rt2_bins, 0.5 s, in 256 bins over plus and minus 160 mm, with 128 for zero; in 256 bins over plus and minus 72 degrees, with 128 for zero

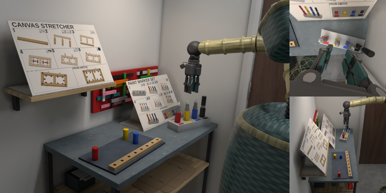R 755 -491 1038, 0 -1 -100, -15 -99 1, 40. Base. Camera -167 715 1368, 71 -65 -25, -66 -75 5

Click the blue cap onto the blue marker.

0 127 220 108 128 128 129 157 128 128 128
